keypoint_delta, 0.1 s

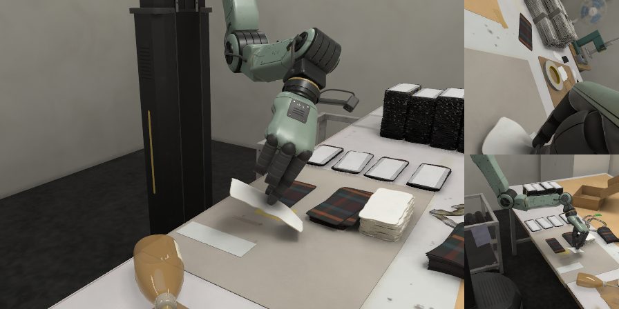R 69 300 661, -37 93 3, -11 -2 -99, 0, tips 19 47 149, 22 66 151, 8 53 81, -14 50 71. Camera 380, 0 33 94, 100 0 0

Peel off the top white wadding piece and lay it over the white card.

R470503487503500513497500514t502509497i501491497m500500500r500499500
